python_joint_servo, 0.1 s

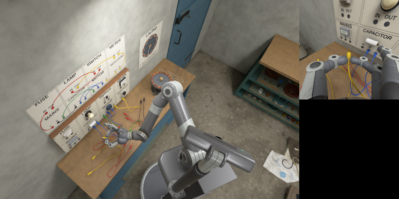R joints 2 57 39 135 -10 -64 75, 436 439 1023, 39 85 -35, 91 -42 0, 5, tips 0 -16 158, 30 92 177, 0 12 161, -30 92 177. Torso joints 886. Base. Camera -119 443 2381, 47 -26 -85, -38 -92 7
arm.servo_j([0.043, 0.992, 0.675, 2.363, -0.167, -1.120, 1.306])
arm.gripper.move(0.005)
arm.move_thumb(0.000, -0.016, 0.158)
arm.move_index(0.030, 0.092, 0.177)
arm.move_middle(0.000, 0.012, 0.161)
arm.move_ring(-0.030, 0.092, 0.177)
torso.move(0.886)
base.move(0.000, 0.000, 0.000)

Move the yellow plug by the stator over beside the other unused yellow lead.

arm.servo_j([0.013, 1.009, 0.686, 2.337, -0.190, -1.100, 1.303])
arm.gripper.move(0.000)
arm.move_thumb(0.000, -0.009, 0.153)
arm.move_index(0.030, 0.093, 0.177)
arm.move_middle(0.000, -0.001, 0.153)
arm.move_ring(-0.030, 0.093, 0.177)
